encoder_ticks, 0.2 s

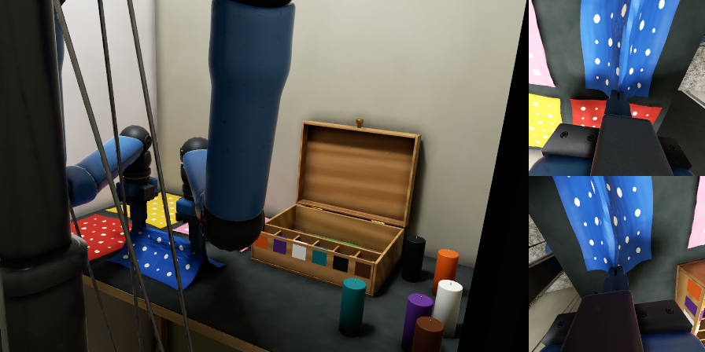R joints -48 8 95 0 -102 -38, 351 86 78, 1 1 -100, 100 -7 1, 2. L joints 15 -10 114 0 -104 -108, 364 288 78, 1 -1 -100, -100 7 -1, 2. Torso joints 760. Base. Camera -409 -519 527, 84 48 -27, 51 -86 4
1500,2134,3128,2044,890,1615,2,2215,1936,3344,2053,870,814,2,760,0,0,2048

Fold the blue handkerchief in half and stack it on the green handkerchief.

1498,2135,3198,2022,834,1603,0,2210,1935,3417,2062,824,827,1,760,0,0,2048
